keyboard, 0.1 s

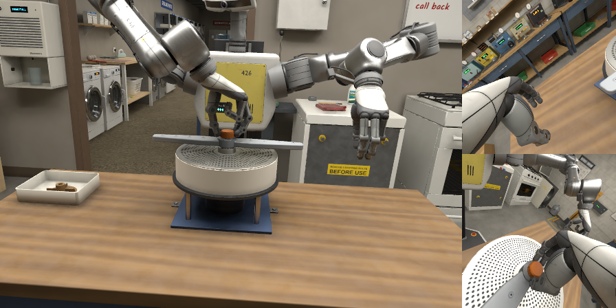R -1 210 831, 1 100 -1, 96 -1 27, 32, tips 14 25 134, 27 73 136, 7 73 136, -11 46 60. L 316 229 784, 0 100 0, 6 0 100, 58, tips 13 -14 134, 25 -88 136, 7 -88 136, -11 -43 71. Base. Camera 1245, 1 31 95, 100 -4 0

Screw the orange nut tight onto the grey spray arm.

R> q11 z15 middle 0 1 0 ring 0 -1 2 L> x1
